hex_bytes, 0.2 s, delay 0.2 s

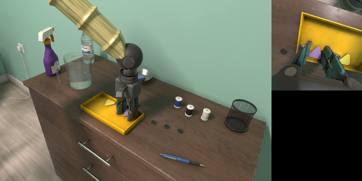R -7 497 567, -1 100 0, -79 0 61, 42. Camera 520, 3 57 82, 100 -5 0

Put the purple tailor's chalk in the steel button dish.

80B7F76F5800800800A8C
